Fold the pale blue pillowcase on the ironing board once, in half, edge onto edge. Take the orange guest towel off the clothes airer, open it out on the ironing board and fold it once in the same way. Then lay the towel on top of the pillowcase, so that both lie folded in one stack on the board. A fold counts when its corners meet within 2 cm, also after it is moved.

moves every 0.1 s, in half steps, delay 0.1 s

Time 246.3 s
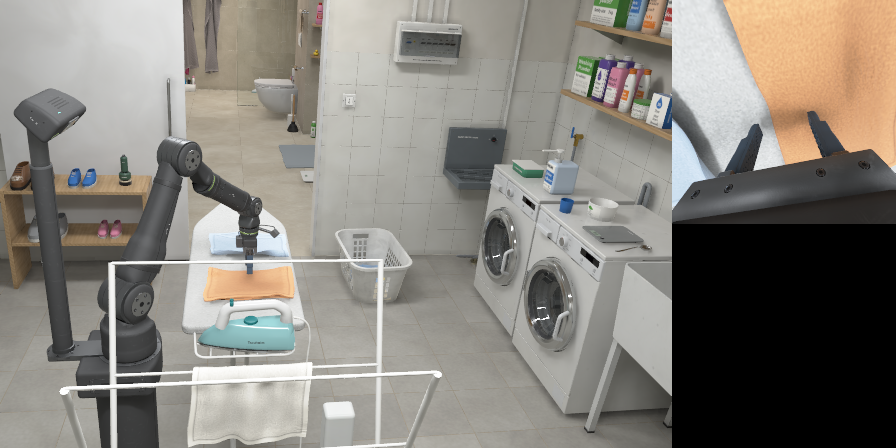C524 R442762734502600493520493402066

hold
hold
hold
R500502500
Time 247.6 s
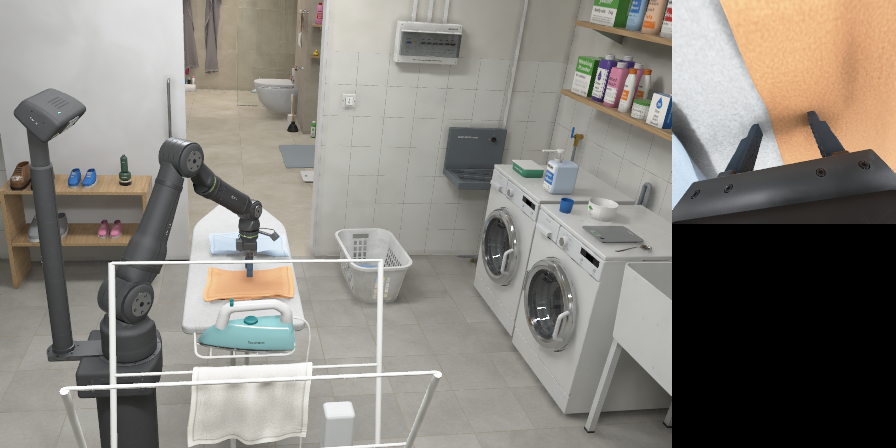C524 R442764734502600493520493402065

hold
R500506500
R500500500
hold
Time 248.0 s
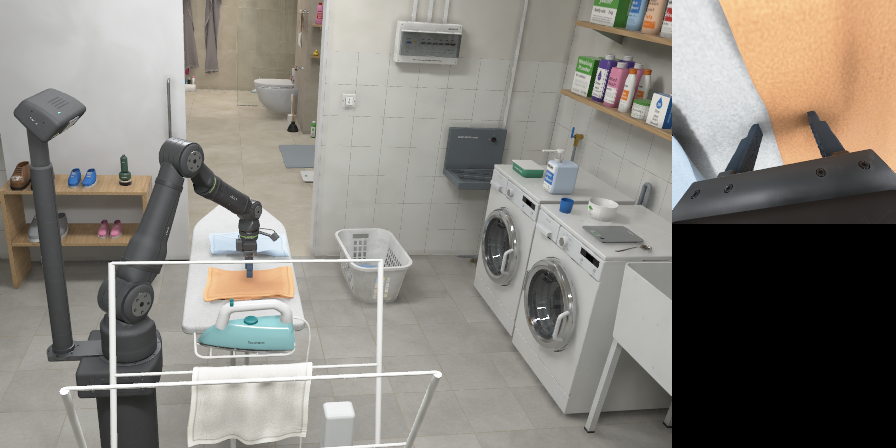C524 R442765734502600493520493402066

hold
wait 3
R500504500
R500506500
hold
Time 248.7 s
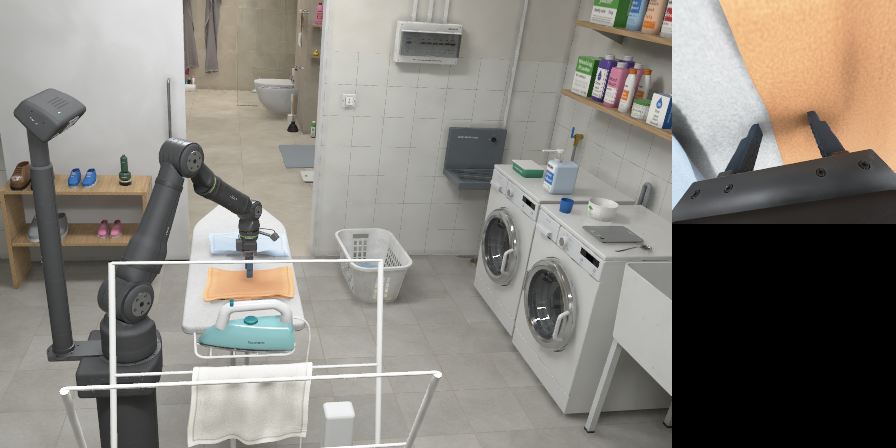C524 R442765734502600493520493402066

hold
R502502487501500501460
R505502473501500501460
R507502465501500501460
R506500469
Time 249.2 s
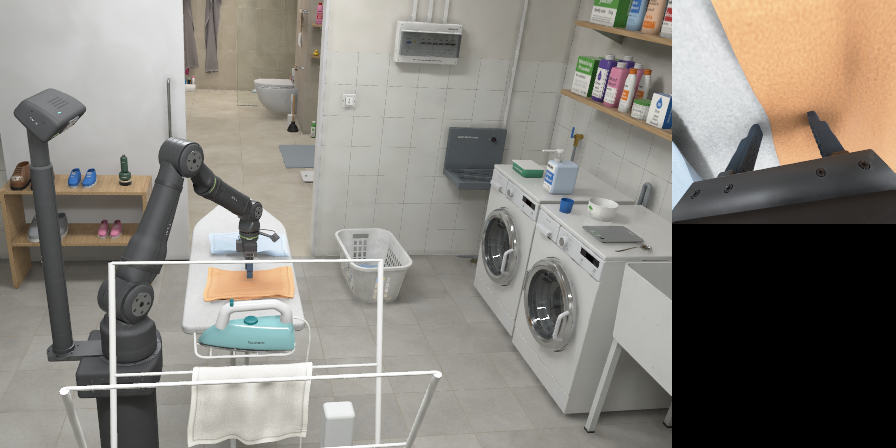C524 R442765731501600493520493402065

R506500477
R503502492
R501502499500500500460
R499502501501500499490
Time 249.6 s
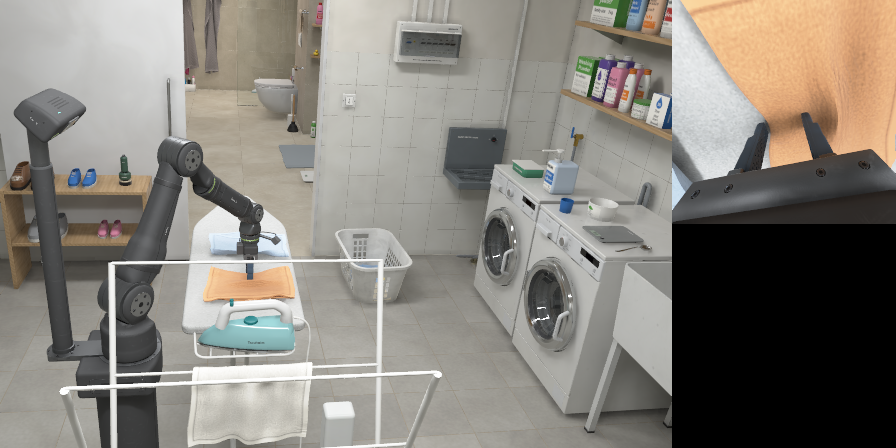C524 R443764727501600494520493402028

R499504501501500499490
R499504501500500500490
R499504501500500500490
R500502500500500500490
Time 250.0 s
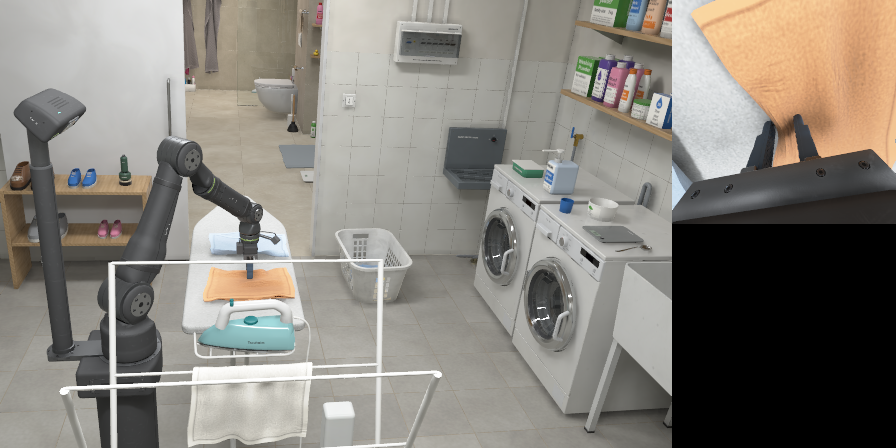C524 R443764727501600493520493402011

R499504501501500501494
R499504501501500501494
R499504501500500500494
R499504501500500500494
